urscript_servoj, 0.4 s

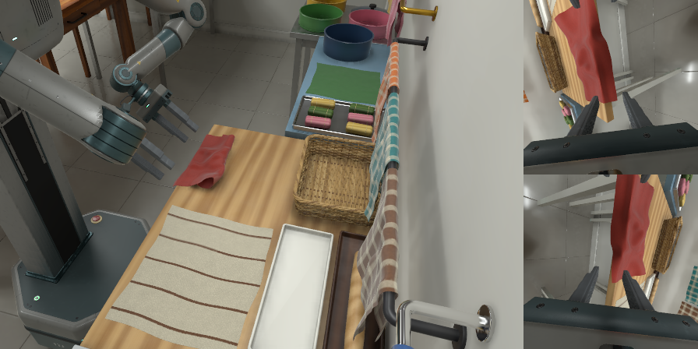R joints 61 -1 -135 120 8 -113 49, 407 6 835, 78 0 -63, 63 0 78, 54. L joints 46 42 -121 133 -25 -97 22, 407 197 834, 77 0 -63, -63 0 -77, 54. Torso joints 831. Base. Camera 877 -787 1616, -16 73 -67, 97 25 3
servoj([1.0687, -0.0116, -2.3516, 2.0975, 0.1451, -1.9775, 0.8492]) # right
rq_move(147) # right
servoj([0.8035, 0.7313, -2.1144, 2.3209, -0.4325, -1.6903, 0.3841]) # left
rq_move(147) # left
set_torso([0.831])
set_base([0.000, 0.000, 0.0000])

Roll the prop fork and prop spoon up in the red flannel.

servoj([1.0571, -0.0201, -2.3657, 2.0831, 0.1295, -1.9910, 0.8538]) # right
rq_move(141) # right
servoj([0.7752, 0.7305, -2.1020, 2.3035, -0.4707, -1.6910, 0.3767]) # left
rq_move(141) # left
set_base([0.000, 0.000, 0.0004])
